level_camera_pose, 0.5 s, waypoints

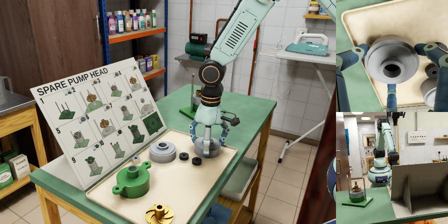R 135 466 755, 1 100 -1, -95 1 -31, 83, tips 0 -50 146, 43 24 146, -43 24 146. Base. Camera 1296, 0 42 91, 100 -1 0
R534616439501600499405501469083t500500500i500500500m500500500 B500500500

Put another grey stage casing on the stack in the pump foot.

R535585462500600499403500476068t500511499i485492498m515492498
